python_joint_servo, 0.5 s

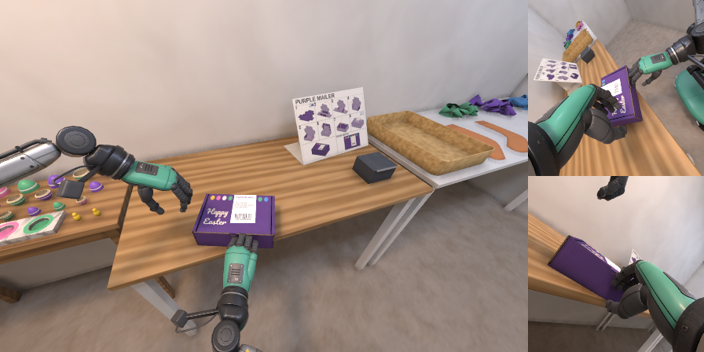R joints 6 6 -64 97 -77 -69 84, 407 70 38, 70 -5 -71, 71 -3 70, 29, tips 15 24 125, 21 69 126, 4 68 125, -12 70 121, -28 72 109. L joints 62 73 -58 109 107 -66 -47, 439 231 187, 1 0 -100, -25 97 0, 37, tips 15 -21 125, 21 -72 126, 4 -73 125, -13 -73 121, -28 -75 109. Torso joints 277. Base. Head 0 35. Camera 127 0 560, 76 0 -65, 0 -100 0
right.servo_j([0.103, 0.112, -1.123, 1.694, -1.345, -1.197, 1.470])
right.gripper.move(0.029)
right.move_thumb(0.015, 0.024, 0.125)
right.move_index(0.021, 0.069, 0.126)
right.move_middle(0.004, 0.068, 0.125)
right.move_ring(-0.012, 0.070, 0.121)
right.move_little(-0.028, 0.072, 0.109)
left.servo_j([1.079, 1.269, -1.012, 1.905, 1.871, -1.149, -0.825])
left.gripper.move(0.037)
left.move_thumb(0.015, -0.021, 0.125)
left.move_index(0.021, -0.072, 0.126)
left.move_middle(0.004, -0.073, 0.125)
left.move_ring(-0.013, -0.073, 0.121)
left.move_little(-0.028, -0.075, 0.109)
torso.move(0.277)
base.move(0.000, 0.000, 0.000)
head.move(0.000, 0.618)

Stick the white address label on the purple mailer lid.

right.servo_j([0.209, 0.213, -1.038, 1.704, -1.175, -0.956, 1.446])
right.gripper.move(0.030)
right.move_index(0.021, 0.069, 0.125)
right.move_middle(0.004, 0.070, 0.125)
right.move_little(-0.027, 0.072, 0.109)
left.servo_j([1.079, 1.268, -1.012, 1.904, 1.871, -1.150, -0.826])
left.gripper.move(0.036)
left.move_ring(-0.013, -0.072, 0.122)
head.move(0.002, 0.621)
